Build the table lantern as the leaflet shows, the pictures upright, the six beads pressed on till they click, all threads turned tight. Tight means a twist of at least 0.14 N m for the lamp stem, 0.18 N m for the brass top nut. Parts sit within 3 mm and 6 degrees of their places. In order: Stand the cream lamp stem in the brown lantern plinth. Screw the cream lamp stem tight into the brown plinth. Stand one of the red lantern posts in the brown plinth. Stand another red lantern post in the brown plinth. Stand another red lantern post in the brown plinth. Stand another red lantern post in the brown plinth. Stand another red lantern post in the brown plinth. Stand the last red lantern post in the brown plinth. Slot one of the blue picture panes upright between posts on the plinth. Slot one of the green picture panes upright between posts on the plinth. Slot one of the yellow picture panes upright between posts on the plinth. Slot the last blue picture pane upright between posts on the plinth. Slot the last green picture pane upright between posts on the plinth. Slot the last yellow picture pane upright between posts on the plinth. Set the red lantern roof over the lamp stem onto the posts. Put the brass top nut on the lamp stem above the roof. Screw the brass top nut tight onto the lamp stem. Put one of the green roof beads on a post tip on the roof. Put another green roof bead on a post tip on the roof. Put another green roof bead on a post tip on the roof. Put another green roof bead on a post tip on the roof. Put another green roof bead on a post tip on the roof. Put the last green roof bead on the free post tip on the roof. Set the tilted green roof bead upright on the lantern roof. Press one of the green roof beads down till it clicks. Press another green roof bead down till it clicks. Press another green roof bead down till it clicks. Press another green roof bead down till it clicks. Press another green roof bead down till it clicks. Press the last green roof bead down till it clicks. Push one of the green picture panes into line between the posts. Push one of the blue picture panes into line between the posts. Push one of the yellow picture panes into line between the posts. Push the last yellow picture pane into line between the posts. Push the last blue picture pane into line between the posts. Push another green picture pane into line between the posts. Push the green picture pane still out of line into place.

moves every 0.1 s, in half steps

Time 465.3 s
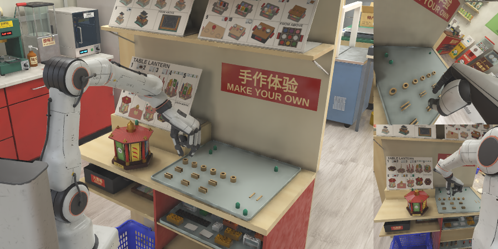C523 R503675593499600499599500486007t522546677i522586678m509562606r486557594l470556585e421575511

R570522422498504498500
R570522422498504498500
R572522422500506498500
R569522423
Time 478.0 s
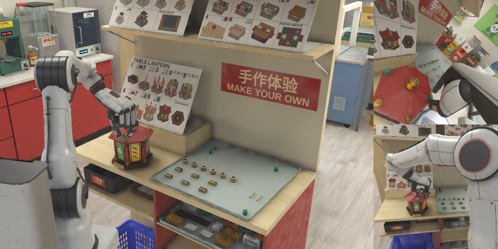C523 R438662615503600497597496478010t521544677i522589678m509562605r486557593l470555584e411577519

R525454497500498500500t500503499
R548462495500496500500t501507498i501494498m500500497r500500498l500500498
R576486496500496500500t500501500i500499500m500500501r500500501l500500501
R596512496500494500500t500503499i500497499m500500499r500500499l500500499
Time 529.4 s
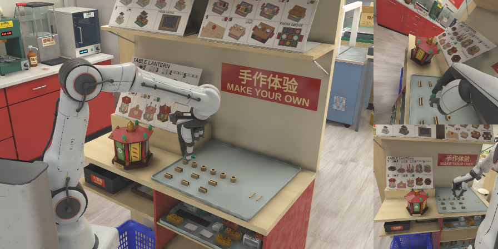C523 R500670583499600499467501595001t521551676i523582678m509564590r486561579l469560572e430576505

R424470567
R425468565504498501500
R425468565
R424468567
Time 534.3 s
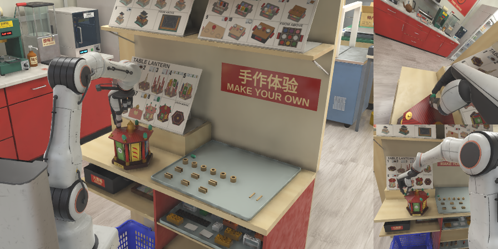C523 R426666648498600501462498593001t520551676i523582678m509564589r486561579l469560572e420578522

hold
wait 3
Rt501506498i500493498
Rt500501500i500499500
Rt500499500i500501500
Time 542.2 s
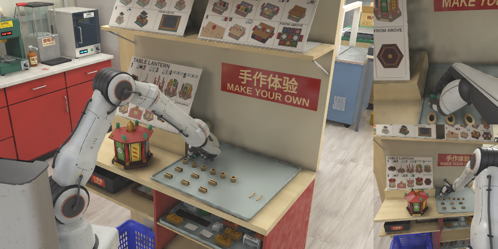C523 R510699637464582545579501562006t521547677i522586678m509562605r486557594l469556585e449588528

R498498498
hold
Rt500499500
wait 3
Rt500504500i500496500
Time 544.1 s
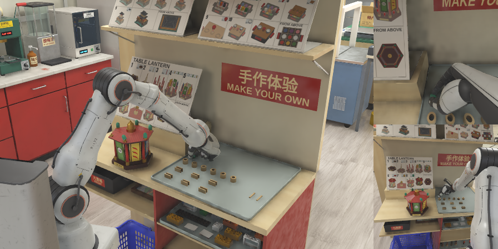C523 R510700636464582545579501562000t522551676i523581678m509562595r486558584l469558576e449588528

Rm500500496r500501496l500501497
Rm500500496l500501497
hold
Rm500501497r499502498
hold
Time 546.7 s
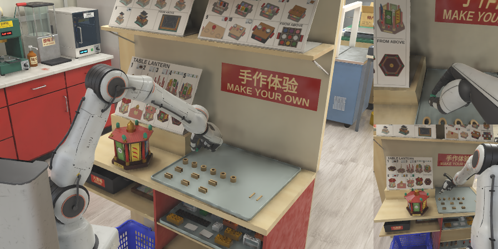C523 R514690634470588538579501561000t522551677i523580678m509564589r486561580l469559573e444585525

R528496483475502481500
R530496481475502481500
R530498481475502481500
R528498481475502481500
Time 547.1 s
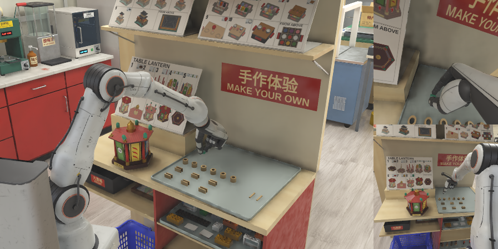C523 R521690630483596521580501560000t522551677i523580678m509564589r486561580l469559573e443585526

R530498481473502479500
R532498480471502478500
R534500480470502478500
R535500478470502476500
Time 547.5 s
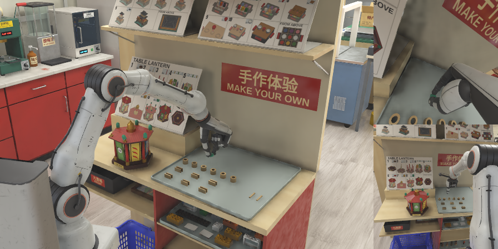C523 R529690625498600502581501558000t522551677i523580678m509564589r486561580l469559573e443586529

R537502476468502476500
R537500478468502476500
R535502478468504476500
R535502478468502476500
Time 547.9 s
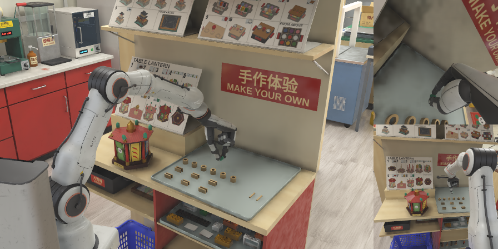C523 R539690619514597479583500556000t522551677i523580678m509564589r486561580l469559573e444589534

R535504476468502476500
R535504476468502476500
R535504478468502476500
R537506478470502476500
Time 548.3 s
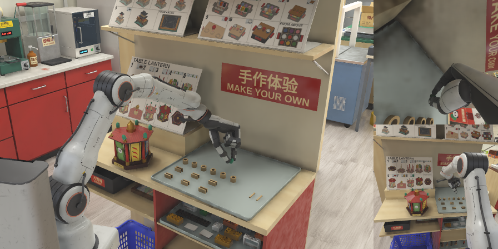C523 R548690613530586458584498555000t522551677i523580678m509564589r486561580l469559573e447594541

R537508476468502476500
R535508476468502476500
R531516477471502478500
R526526480475502481500
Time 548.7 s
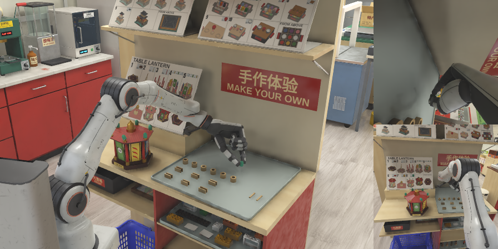C523 R557692608542568440584496554000t522551677i523580678m509564589r486561580l469559573e450602548

R517532487484502487500
R506536491491500494500
R501526494496500497500
R498512498
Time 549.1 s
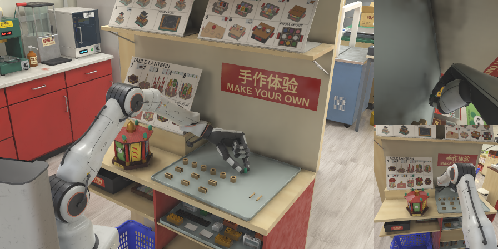C523 R560698606545561435584495554000t522551677i523580678m509564589r486561580l469559573e452607552

R498502500
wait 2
R498498498
hold
R498500498
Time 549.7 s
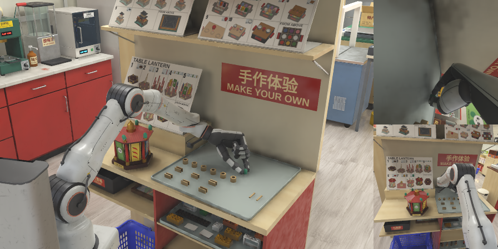C523 R559699606545561435584495554000t522551677i523580678m509564589r486561580l469559573e452608552

R498502498
R498504498
hold
R498502498
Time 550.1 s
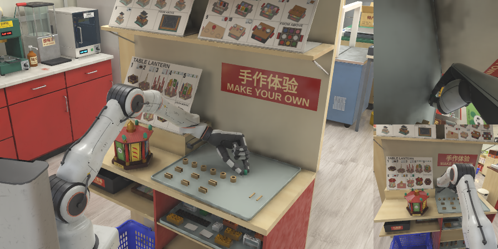C523 R559700606545561435584495554000t522551677i523580678m509564589r486561580l469559573e453608553

R498504498
R498504500
R498498498t502511497i501490497r500501499
hold
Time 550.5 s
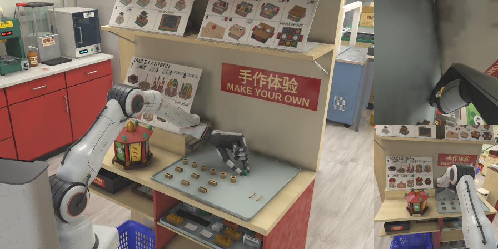C523 R559700606545561435584495554000t521552676i523581678m509564589r486561580l469559573e453608553

Rt503512496
Ri502489496
hold
hold
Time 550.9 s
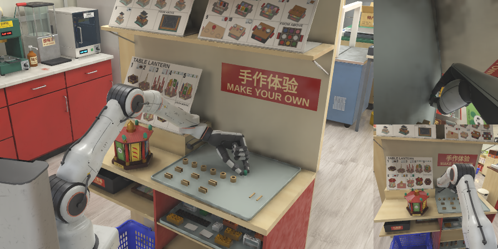C523 R559700605545561435584495554000t521552676i523581678m509564589r486561579l469559573e453608553

R500496500t502507498i501493498l500501499
Rt501504499i500496499
Rt500502500i500499500l501500500
Rt499500500i500500499l500499501
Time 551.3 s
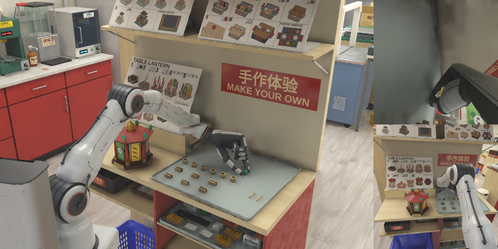C523 R560700606545561435584495554002t522551677i523582678m509564589r486562579l469560572e453608553

Rt499499500i500501500
Rt500499500i500501500
Rt500498500i500502500l501500500
Ri500502500
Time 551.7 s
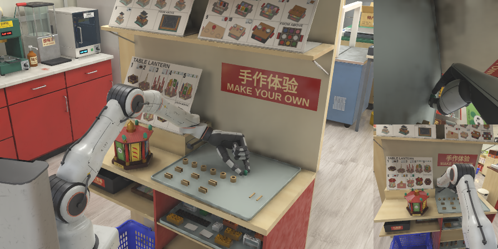C523 R560700606545561435584495554004t521549677i523583678m509564589r486562579l468559572e453608553

Rm500499502r500499502l501499501
Rt500499500i499502500m500497505r500497506l501497504
Rm500496507r500498504l502496505
Rm499499509r500498508l501498507
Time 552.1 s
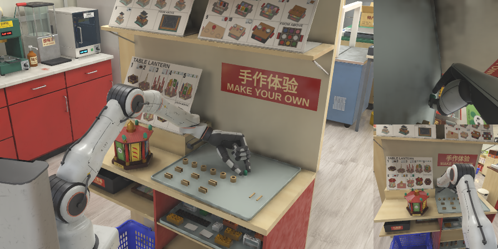C523 R560700606545561435584495554005t521547677i522586678m510560595r486559584l470555577e453608553

hold
Rt500499500m500500505r500500505
Rm500500503r500500503l501500503
Rm500500503r500500503
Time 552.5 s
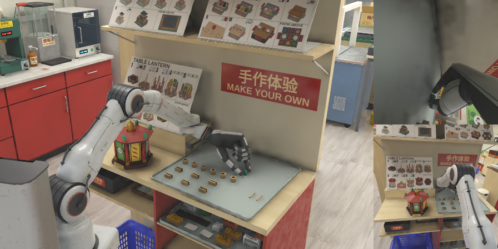C523 R560700606545561435584495554006t521547677i522586678m509561602r486558591l470555583e453608553

Rm500501503l501500502
Rm500501503r500499502l500500502
R496498499
R490496510
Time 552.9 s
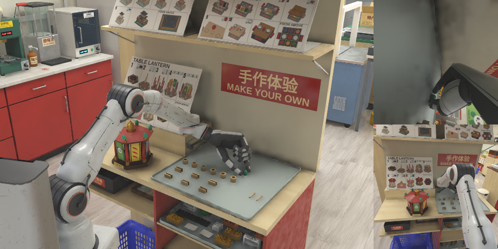C523 R559700606545561435584495554006t521547677i522586678m509562605r486557594l470555585e453608553

R481490523
R476480530
R478470529
R484468521
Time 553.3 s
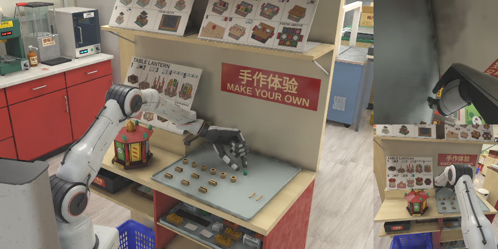C523 R557697610547560435584494555006t521546677i522586678m509562605r486557594l470555585e451608554

R479466523
R480472521
R485480515
R497490506
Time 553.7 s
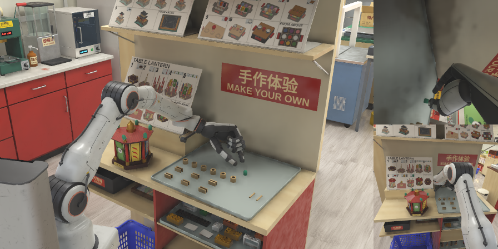C523 R554693614550560438581494559006t521546677i522586678m509562605r486557594l470555585e448606553

hold
hold
hold
R500488498503512507500
R503484494506510511500
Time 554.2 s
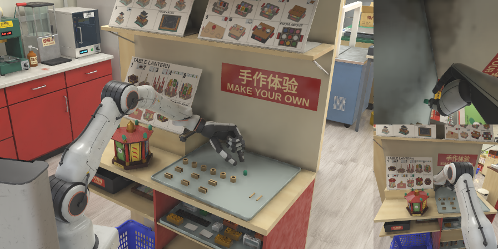C523 R554693614550561438581494559006t521546677i522586678m509562605r486557594l470555585e448605553

R508486489513506517500
R511490484518500524500
R510492479521494528500
R510492478523490529500
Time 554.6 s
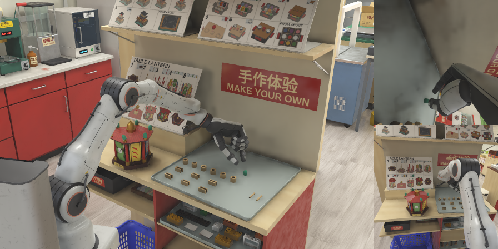C523 R555691612540574446580500560006t521546677i522586678m509562605r486557594l470555585e450600546

R510492478523488527500
R510492479523488527500
R512492480525488529500
R512492478525486529500
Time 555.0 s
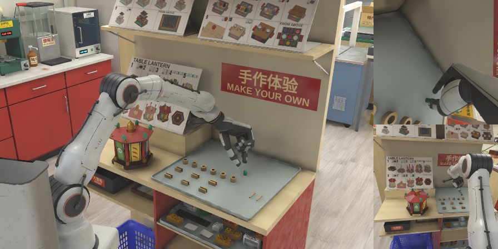C523 R557691609528589463573506568006t521546677i522586678m509562605r486557594l470555585e452594536

R512492478523486527500
R512494480524488525500
R512496482524488525500
R512494480523488527500
